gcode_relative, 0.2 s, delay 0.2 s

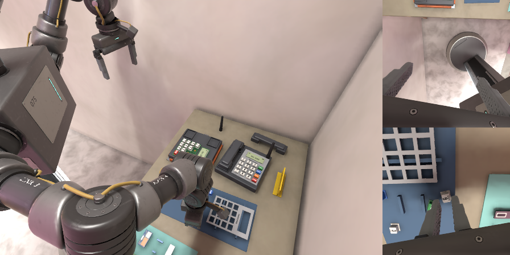R 554 -349 42, 0 -1 -100, -40 -92 1, 19. L 376 71 394, 0 0 -100, -76 -65 0, 110. Base. Camera 495 -614 754, 12 69 -71, 98 -19 -1

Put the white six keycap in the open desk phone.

T1 G91 G1 X-0.1 Y-0.4 Z-12.2
